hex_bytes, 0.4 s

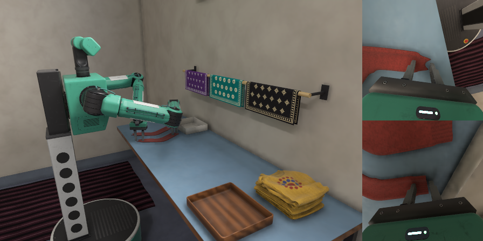R -63 621 1628, -1 100 1, 58 0 82, 35. L -301 623 1521, -1 100 -1, -100 -1 9, 38. Base. Camera 637, -1 31 95, 100 3 0

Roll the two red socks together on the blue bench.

7FC7BF8137F48167FFCF57F97BA7FF817803803CE9800800800
